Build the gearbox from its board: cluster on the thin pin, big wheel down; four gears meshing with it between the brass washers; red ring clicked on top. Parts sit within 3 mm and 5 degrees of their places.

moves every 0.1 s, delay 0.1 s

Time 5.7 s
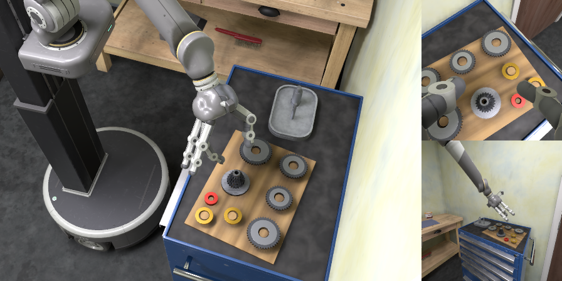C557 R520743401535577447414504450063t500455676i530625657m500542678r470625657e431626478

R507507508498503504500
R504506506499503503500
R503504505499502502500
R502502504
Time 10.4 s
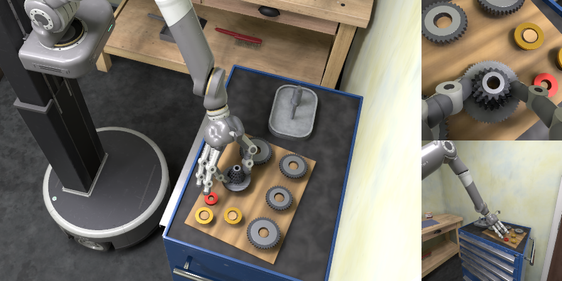C557 R523782405527578443411498455043t500465676i530604672m500531677r470604672e462647477

R514478520500492500500
R520481527500487500500
R522485531500483500500i500497501r500497501
R523487532500482500500
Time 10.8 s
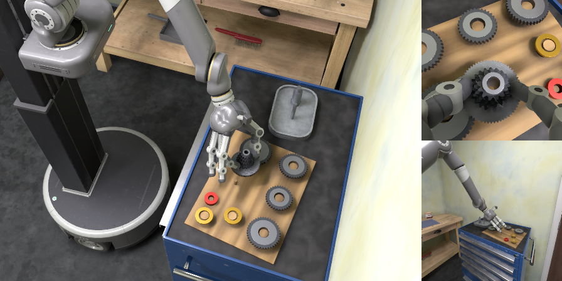C557 R531774415535578448419498442043t500465676i530597675m500531677r470597675e457641481

R524488531500482500500
R525489532500481499500
R524490532500481499500
R524490531500481499500
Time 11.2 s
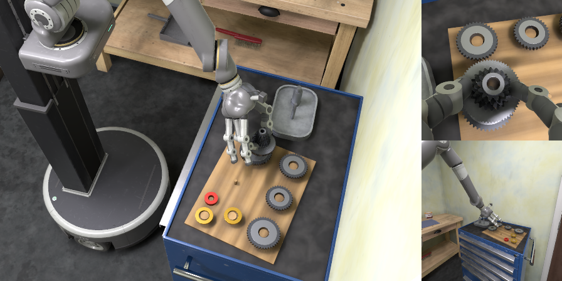C557 R542770429548578460439497421043t500465676i530595676m500531677r470595676e454638481

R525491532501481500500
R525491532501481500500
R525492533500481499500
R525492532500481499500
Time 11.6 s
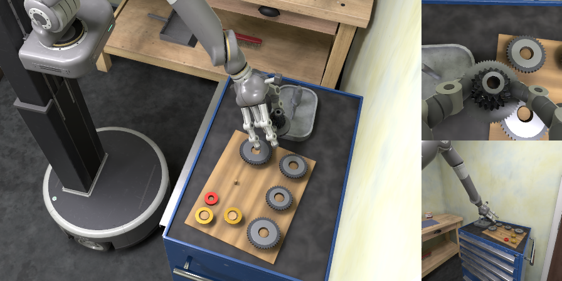C557 R554767443558578476464497407043t500465676i530595676m500531677r470595676e452638478

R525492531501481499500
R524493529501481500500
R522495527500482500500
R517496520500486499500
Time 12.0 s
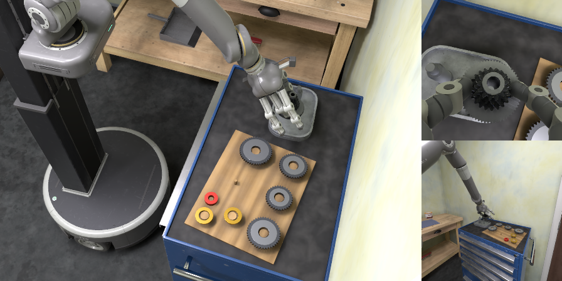C557 R566765457562578493493497400043t500465676i530595676m500531677r470595676e453641473

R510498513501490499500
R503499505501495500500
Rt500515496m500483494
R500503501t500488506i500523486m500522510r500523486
